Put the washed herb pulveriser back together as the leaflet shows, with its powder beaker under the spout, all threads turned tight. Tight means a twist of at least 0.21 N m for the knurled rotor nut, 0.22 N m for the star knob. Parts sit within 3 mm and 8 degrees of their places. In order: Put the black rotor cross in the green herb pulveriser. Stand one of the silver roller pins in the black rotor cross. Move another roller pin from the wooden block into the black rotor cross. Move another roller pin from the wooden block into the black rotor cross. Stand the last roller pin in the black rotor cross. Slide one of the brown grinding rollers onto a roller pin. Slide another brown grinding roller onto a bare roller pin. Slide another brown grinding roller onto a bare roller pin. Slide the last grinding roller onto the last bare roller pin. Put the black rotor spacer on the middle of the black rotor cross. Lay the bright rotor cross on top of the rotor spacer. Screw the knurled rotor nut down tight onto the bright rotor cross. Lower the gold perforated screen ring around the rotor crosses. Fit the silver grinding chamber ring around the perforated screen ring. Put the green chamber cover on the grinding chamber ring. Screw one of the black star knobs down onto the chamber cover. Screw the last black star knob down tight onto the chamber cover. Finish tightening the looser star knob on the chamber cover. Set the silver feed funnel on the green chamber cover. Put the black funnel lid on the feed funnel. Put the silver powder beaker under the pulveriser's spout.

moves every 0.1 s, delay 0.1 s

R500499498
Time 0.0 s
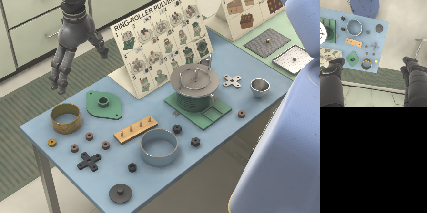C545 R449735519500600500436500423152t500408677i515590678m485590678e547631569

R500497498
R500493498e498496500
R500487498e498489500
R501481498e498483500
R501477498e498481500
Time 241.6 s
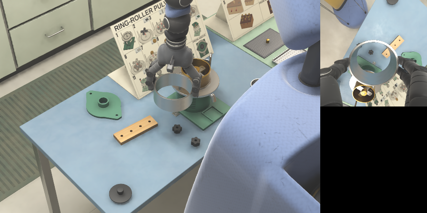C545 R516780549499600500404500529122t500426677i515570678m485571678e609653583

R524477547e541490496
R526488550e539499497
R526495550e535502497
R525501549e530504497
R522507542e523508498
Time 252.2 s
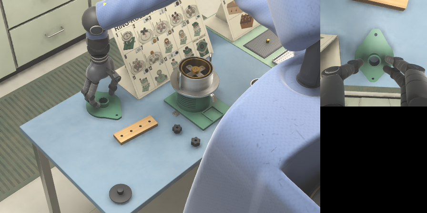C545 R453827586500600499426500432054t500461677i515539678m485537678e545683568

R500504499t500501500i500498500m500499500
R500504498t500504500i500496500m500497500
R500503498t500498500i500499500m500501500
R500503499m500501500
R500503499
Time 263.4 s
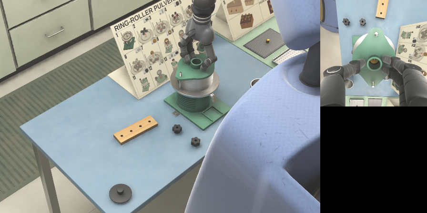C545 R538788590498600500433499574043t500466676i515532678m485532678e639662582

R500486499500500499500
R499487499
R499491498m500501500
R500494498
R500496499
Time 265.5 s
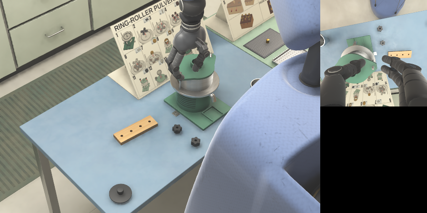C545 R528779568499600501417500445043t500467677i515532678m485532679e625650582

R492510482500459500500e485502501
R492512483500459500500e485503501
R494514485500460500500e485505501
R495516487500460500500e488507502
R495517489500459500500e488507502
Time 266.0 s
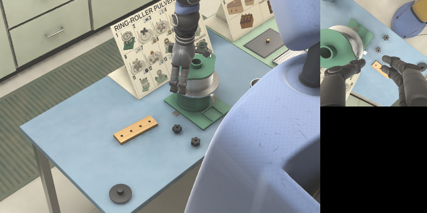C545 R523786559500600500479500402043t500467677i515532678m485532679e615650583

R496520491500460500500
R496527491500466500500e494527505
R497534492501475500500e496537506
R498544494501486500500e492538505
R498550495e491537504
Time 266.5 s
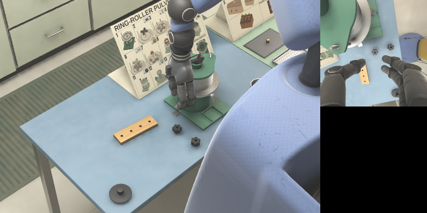C545 R521800555500600500544500410043t500467677i515532678m485532679e609660584

R499546496500500501500e492534502
R499538498
R499526499
R500517498e510529501
R500509498e512524501
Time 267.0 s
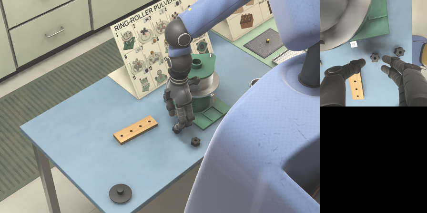C545 R521823554500600500548500412043t500467677i515532678m485532679e603675585

R501505499e506513500
hold
hold
hold
hold
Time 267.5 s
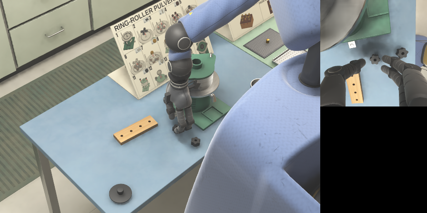C545 R521826554500600500547500412043t500467677i515532678m485532679e606682586

hold
R500500499
R500502500
R500504500
R500504499
R500504498
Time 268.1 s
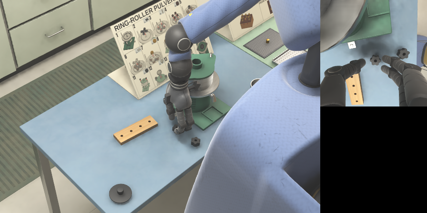C545 R521827554500600500547500412043t500467677i515532678m485532679e606683586

R500504499
R500505499500499500500
R499504499
R499504499
R500504499
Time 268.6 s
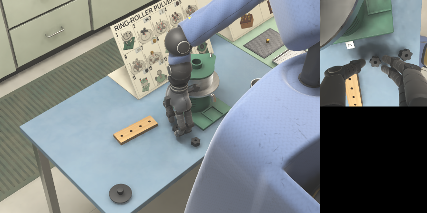C545 R521831554500600500548500412043t500467677i515532678m485532679e605685585

R501504499
R500504499
R500503499
hold
hold
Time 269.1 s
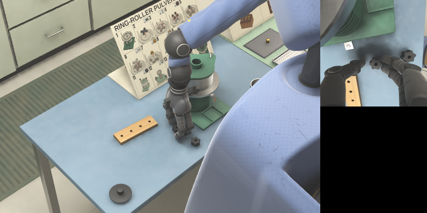C545 R521833554500600500548500412043t500467677i515532678m485532679e605687585

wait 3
Rt500506500i500495500m500494500
hold
Rt500506500i500495500m500494500
Rt500506500i500495500m500494500
Rt500506500i500495500m500494500
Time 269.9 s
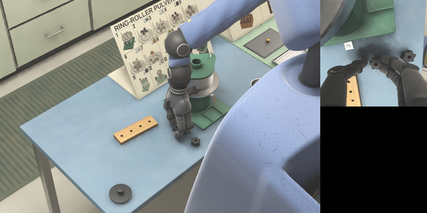C545 R521833554500600500548500412032t500472677i515528678m485527679e605687585

Rt500506500i500495500m500494500
Rt500501500i500495500m500497500
Rt500505498i500497499m500496498
Rt500509496i500494498m500493497
Rt500514495i500492497m500490496
hold
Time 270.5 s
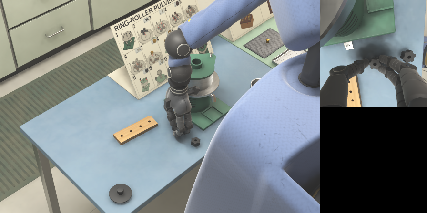C545 R521833554500600500548500412023t500477677i515524678m485522678e605687585

Ri500491497
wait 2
R500497498
R500493498
R500485499
R500476500e505484501
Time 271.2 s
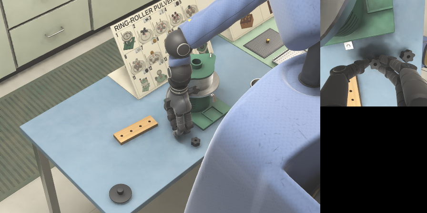C545 R521832554499600500548500412022t500478676i515523678m485522678e605686585

R501465502500498500500
R502456503500493500500
R504451506500482499500
R506448509500468499500e513459498
R507447511500459499500e516456497
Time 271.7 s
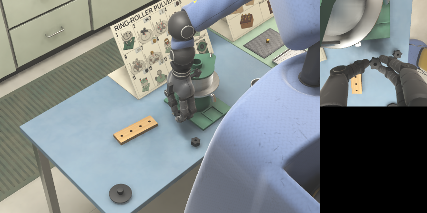C545 R522816555499600500555501417022t500478676i515523678m485522678e611673586

R508447513500456499500e518459495
R510450516500456499500e521462494
R513453519500457499500e525466493
R515458525500458499500e526470492
R518469529500460499500e526477492
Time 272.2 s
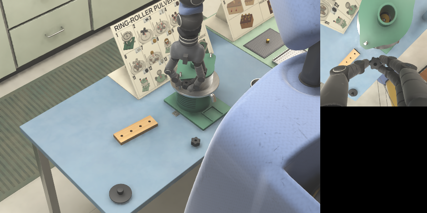C545 R527788563499600500598501479022t500478676i515523678m485522678e622650583

R521478533500462499500
R522487535500463499500
R523494536500464499500
R523497537501464500500e520495495
R524499536501464500500
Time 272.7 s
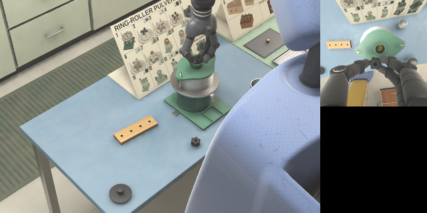C545 R539776583500600500583500556022t500478676i515523678m485522678e636642579

R522500533501467500500e518507498
R519504529501472499500e517517501
R514507522501481499500e510516502
R509510513e504511502
R504509505
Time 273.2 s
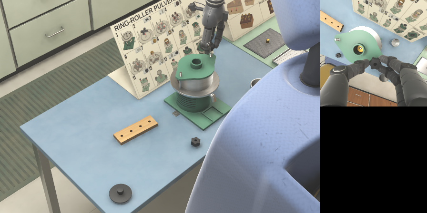C545 R550778601500600500541500591022t500478676i515523678m485522678e645645578

R501505500
hold
hold
hold
hold
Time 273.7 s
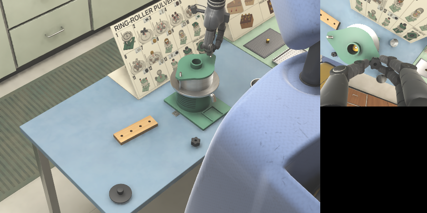C545 R551781602500600500540499592022t500478676i515523678m485522678e645647578

R499499499
hold
hold
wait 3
R500500499
R501501499501500500500
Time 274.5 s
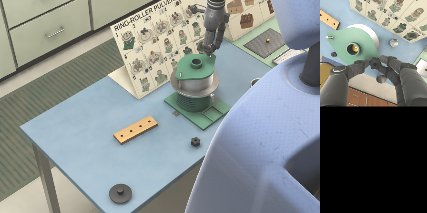C545 R551781603500600501540499592022t500478676i515523678m485522678e645647578

R501501499502500500500
R501501499
R500502499
R500503499501500501500
R500504499
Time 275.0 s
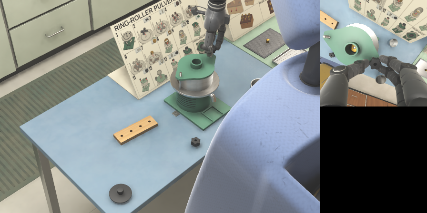C545 R552783603500600502540498591022t500478676i515523678m485522678e645648578

R500504498
R500503498
R500503498
R500503499
R499503499
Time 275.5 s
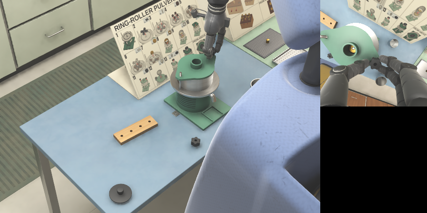C545 R552785603499600503540498591022t500478676i515523678m485522678e646649579

hold
R500498499
hold
hold
hold
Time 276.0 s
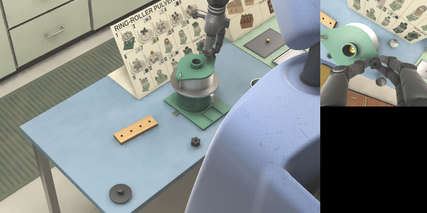C545 R552786603499600503540498592022t500478676i515523678m485522678e646650579

hold
R499498498500512500500e505517502
R499498498500525501500
R499498499500535501500
R498498499500543500500
R498498499500547500500
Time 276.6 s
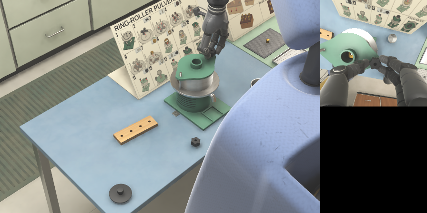C545 R551786603499600503567499574022t500478677i515523678m485522678e648655579

R498498499500548500500
R498499499500547500500e495506502
R499498500500546500500e494499501
R499498500500546500500
R499498500500547500500
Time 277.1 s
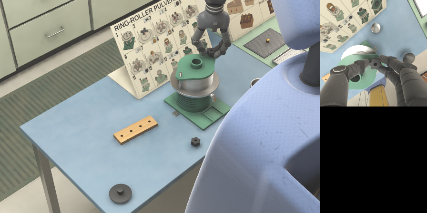C545 R551786604501600502600499494022t500478677i515523678m485522678e646658580

R500498500499548500500e498510502
R500498500499549500500
R500499500500549500500
R500498499500549500500e503509500
R500498499500549500500
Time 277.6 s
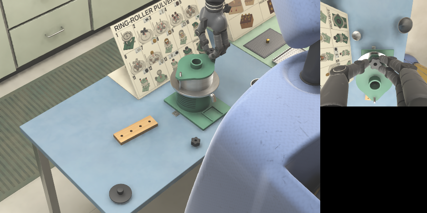C545 R551786605502600499564498423022t500478677i515523678m485522678e647663581

R501498499500549500500
R501498499500549500500e506508499
R501498498499549500500
R500498498499549500500
R500498498500548500500e507508499
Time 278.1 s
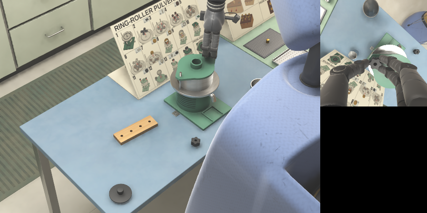C545 R552786605500600497467498406022t500478677i515523678m485522678e650667580

R501498498500547500500
R500498497500547500500
R500498497500547500500e506509499
R500499497500547501500
R500499497500547501500
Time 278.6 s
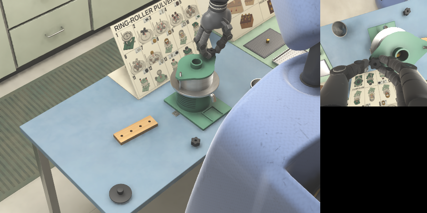C545 R553786605499600498409498459022t500478677i515523678m485522678e654671579

R500498497500547501500e506506498
R499498497500547500500
R499498497499546500500
R499498497500546501500
R499498497500547501500
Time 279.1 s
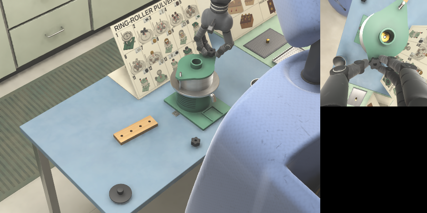C545 R553786604497600500415498552022t500477677i515523678m485522678e656674579

R498498497500547500500e500504501
R498498497500546500500
R498498498500533500500
R499498498500514500500
hold
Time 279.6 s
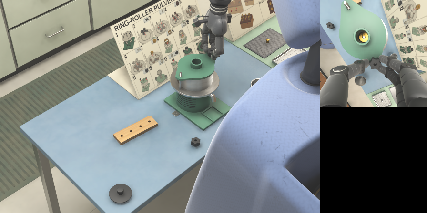C545 R552786603498600502479498598022t500477677i515523678m485522678e656677579

hold
R499498499499498499500t500508497i500495498m500494498
R499498499498497498500t500502500i500499500m500498500
R499499499499496498500t500499500i500501500m500501500e492491502
R499499499500492499500t500498500i500502500m500503500
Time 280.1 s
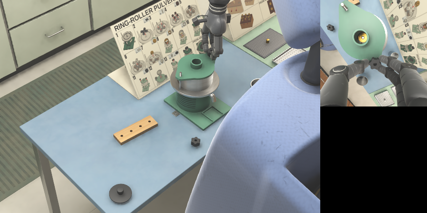C545 R552786603499600501480499598023t500477677i515523678m485522678e655677579

R499498499500484500500t500497500i500504500m500504500
R499498499500475500500t500494500i500505500m500506500
R500498499500465500500t500491499i500506500m500507500e498495501
R499498499500458500500t500493500m500506500
R499498499501454500500t500497500
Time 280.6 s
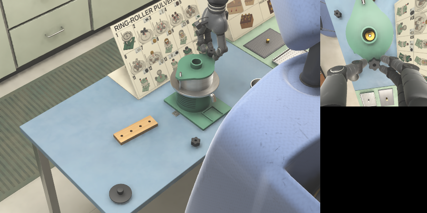C545 R552786603500600500444500583036t500470677i515529678m485528678e653673580

R499500498501453500500e498496500
R500497498500454500500
R501497498500454500500
R501497499500453500500e499495500
R501499499500453500500
